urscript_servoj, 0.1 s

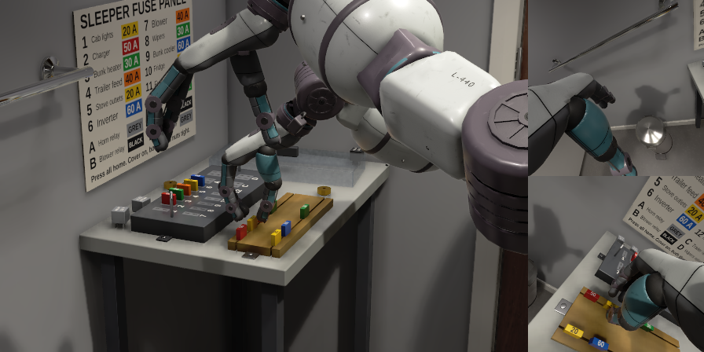R joints 17 18 -4 107 1 -84 30, 640 -322 870, 0 0 -100, 92 -40 0, 20, tips 22 38 153, 33 78 155, 9 79 154. L joints 67 28 -61 109 34 -95 62, 681 5 1100, 0 0 -100, -100 0 0, 119, tips 21 13 152, 30 -130 154, 6 -130 154. Torso joints 569. Base. Camera 625 1117 1408, 0 -95 -31, -100 1 -1
servoj([0.2889, 0.3113, -0.0726, 1.8752, 0.0125, -1.4592, 0.5291]) # right
rq_move(211) # right
set_thumb([0.022, 0.038, 0.153]) # right
set_index([0.033, 0.078, 0.155]) # right
set_middle([0.009, 0.079, 0.154]) # right
servoj([1.1776, 0.4899, -1.0695, 1.8972, 0.5977, -1.6562, 1.0907]) # left
rq_move(0) # left
set_thumb([0.021, 0.013, 0.152]) # left
set_index([0.030, -0.130, 0.154]) # left
set_middle([0.006, -0.130, 0.154]) # left
set_torso([0.569])
set_base([0.000, 0.000, 0.0000])

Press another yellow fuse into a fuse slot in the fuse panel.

servoj([0.2815, 0.3066, -0.0760, 1.8607, 0.0055, -1.4372, 0.5333]) # right
rq_move(235) # right
set_thumb([0.022, 0.043, 0.152]) # right
set_index([0.033, 0.075, 0.154]) # right
set_middle([0.009, 0.076, 0.153]) # right
